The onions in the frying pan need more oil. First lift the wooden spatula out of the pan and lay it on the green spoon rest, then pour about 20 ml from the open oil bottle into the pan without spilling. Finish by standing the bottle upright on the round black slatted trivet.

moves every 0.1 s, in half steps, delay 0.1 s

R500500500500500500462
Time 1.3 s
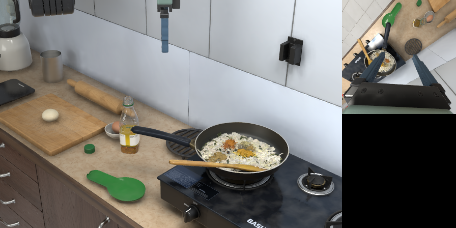C530 R494643594500600500499500600080e421587610

R504504494
R507512483498498501500
R511526465497496504500
R518538448496496505500
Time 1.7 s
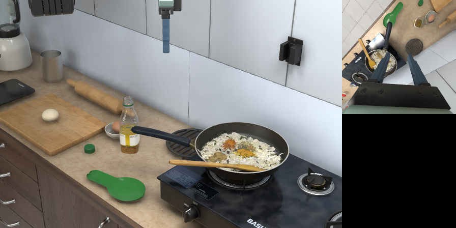C530 R495645591499600499498501600043e422588611

R527548434492496506500
R530556422491494509500
R532562417493492508500e576528495
R534562413492492506500
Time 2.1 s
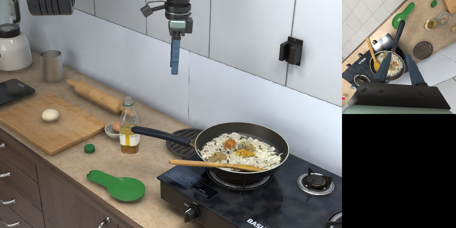C530 R501656576494600494494506600042e434594611

R532560414490492507500
R532562414490494507500
R532562414492494506500
R532560414492492506500
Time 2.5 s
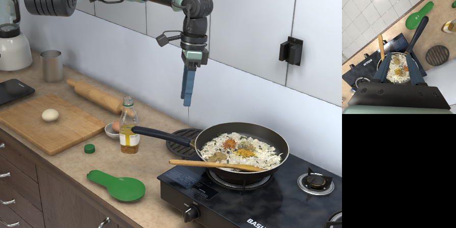C530 R508670556488598487488512599042e451603608

R529556420491492505500e557538466
R526548433491494505500
R519536450493496504500
R512524467
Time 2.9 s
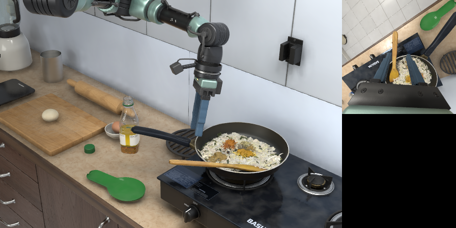C530 R515683539484597480482517597042e467613599

R507512483
hold
hold
hold
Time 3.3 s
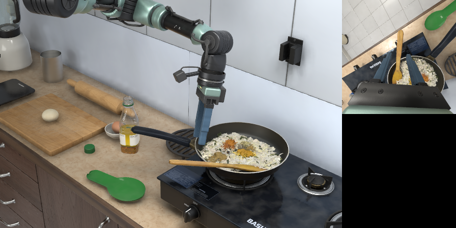C530 R516685537484597479482518597042e468614597

R500500500
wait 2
R498514496
R495532494
R493550490500498500500
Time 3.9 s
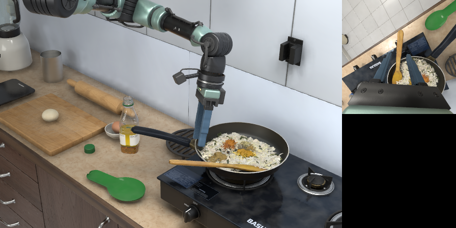C530 R515687536484597479482518597042e468615597

R492560488
R492554488
R494542492e502514490
R495530494
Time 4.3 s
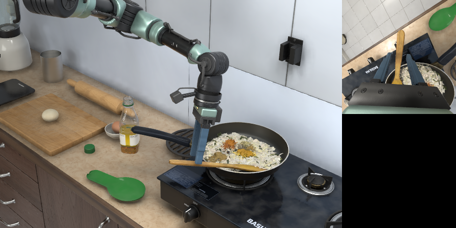C530 R514699534484596479481518596042e467621595

R495524496
R496514497
R500504500501500502500
hold
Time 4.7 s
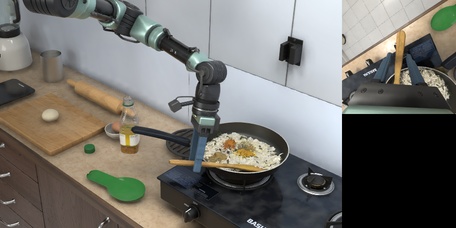C530 R513703533484597479481518597042e467623593

R500500500500500500460
R500500500500500500460
R500500500500500500463
hold
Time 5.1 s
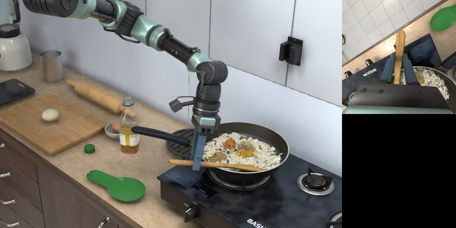C530 R513703533484596479481517597020e467623593

hold
hold
hold
R493486499
R486468498
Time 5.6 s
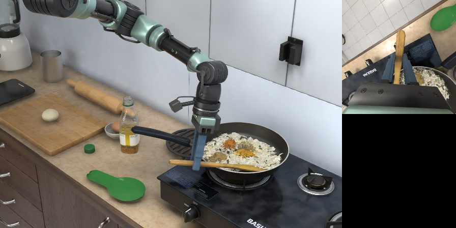C530 R513703533484596479481517597020e468623593

R483446497
R480432501
R467428519e472464532
R448434542e446460543
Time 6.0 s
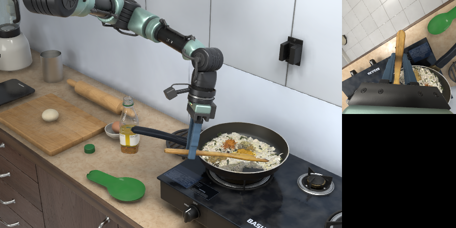C530 R509692533484597480481517597020e465619597

R433458566e414468546
R423484582e393474541
R419498588e382474533
R420502590e381470522
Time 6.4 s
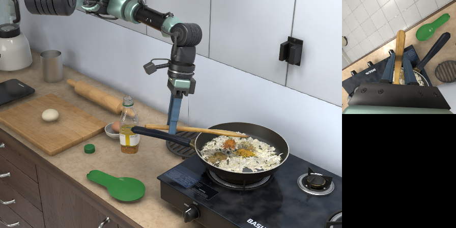C530 R493682549484597479481518597019e440610608

R420504590
R422510589500502500500
R425520590502504499500
R426530589503506501500
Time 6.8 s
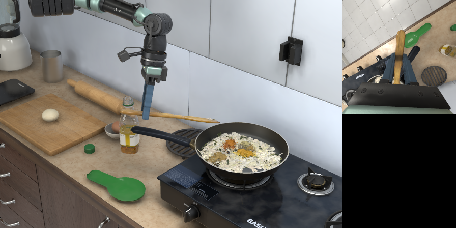C530 R475684569485597479482518597019e414604608

R431544585504510498500
R433556579504514495500
R432568569506524495500e451498478
R433580559507534492500e458502479
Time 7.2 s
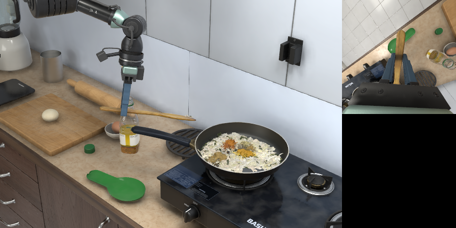C530 R462693585485597482489517598019e402602604

R436588546509542487500e459508476
R438592536508548485500
R440590528508550485500
R446584521510548484500e457536459
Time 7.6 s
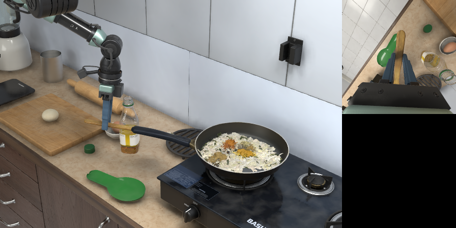C530 R445715596490599492525510596019e392605597

R455572516508542485500e459536458
R464558514505534488500e478524475
R476538510504524494500e487514484
R485522505503514496500e487512484
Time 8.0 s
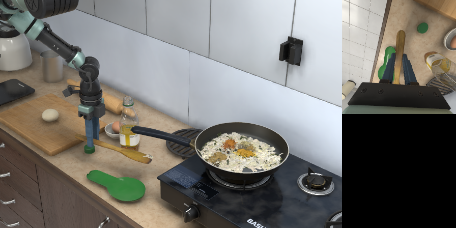C530 R437729600499600498551502586019e386611592

R492512502
hold
hold
hold
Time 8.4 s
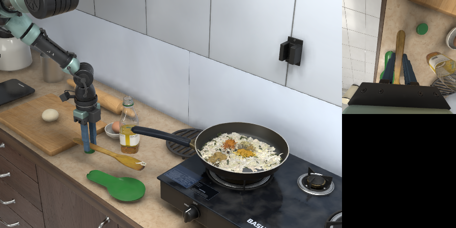C530 R434732600500600500556500583019e385613590

hold
R495510491
R486524480500502500500
R476540467e474542453
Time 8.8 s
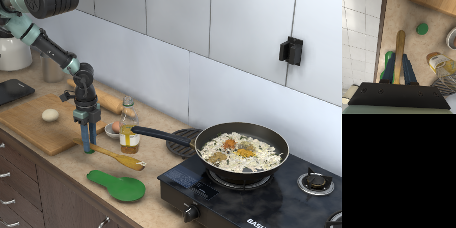C530 R434733600500600499556501583019e385613589

R472548463e463564422
R481550472e478562430
R490546485e497548454
R497536495e506532477
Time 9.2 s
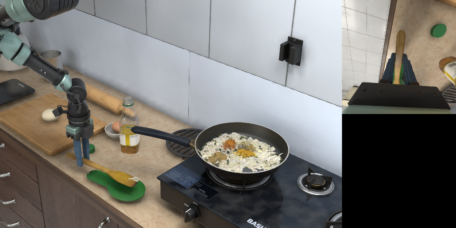C530 R429744592500600499557500582019e380627575

R500526500500502500512e508518489
hold
hold
R500500500
